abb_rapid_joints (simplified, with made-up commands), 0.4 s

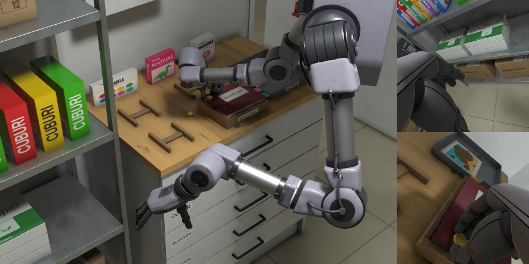R joints 17 4 62 -26 -100 124, 424 -406 72, 1 0 -100, -59 -81 -1, 15, tips 15 31 124, 22 61 125, 5 61 125, -12 43 56, -28 40 51. L joints -20 23 123 14 -65 14, 381 347 179, 0 0 -100, -100 0 0, 96, tips 15 12 123, 26 -105 124, 5 -106 125, -16 -106 122, -40 -102 103. Torso joints 781. Base. Camera 66 1365 1239, 18 -79 -59, -98 -22 0
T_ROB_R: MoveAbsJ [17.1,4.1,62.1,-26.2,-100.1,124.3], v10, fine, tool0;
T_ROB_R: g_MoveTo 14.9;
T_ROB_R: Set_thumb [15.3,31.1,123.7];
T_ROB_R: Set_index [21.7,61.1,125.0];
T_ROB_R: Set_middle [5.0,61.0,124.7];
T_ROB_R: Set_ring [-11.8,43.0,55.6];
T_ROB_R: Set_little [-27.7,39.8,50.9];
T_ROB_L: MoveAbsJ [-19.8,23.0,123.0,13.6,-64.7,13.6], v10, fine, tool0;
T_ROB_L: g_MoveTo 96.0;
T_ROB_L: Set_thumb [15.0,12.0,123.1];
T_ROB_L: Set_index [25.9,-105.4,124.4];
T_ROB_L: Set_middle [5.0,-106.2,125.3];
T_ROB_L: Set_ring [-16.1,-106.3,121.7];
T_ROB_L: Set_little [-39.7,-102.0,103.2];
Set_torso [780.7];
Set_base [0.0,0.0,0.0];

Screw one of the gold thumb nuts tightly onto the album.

T_ROB_R: MoveAbsJ [24.9,6.0,52.2,-15.1,-107.9,145.2], v150, fine, tool0;
T_ROB_R: g_MoveTo 15.8;
T_ROB_R: Set_thumb [15.3,29.9,123.8];
T_ROB_R: Set_index [21.7,62.1,125.0];
T_ROB_R: Set_middle [5.0,62.1,124.7];
T_ROB_R: Set_ring [-11.6,42.2,56.3];
T_ROB_R: Set_little [-27.5,39.9,50.9];
T_ROB_L: MoveAbsJ [-19.8,23.1,123.0,13.7,-64.7,13.6], v10, fine, tool0;
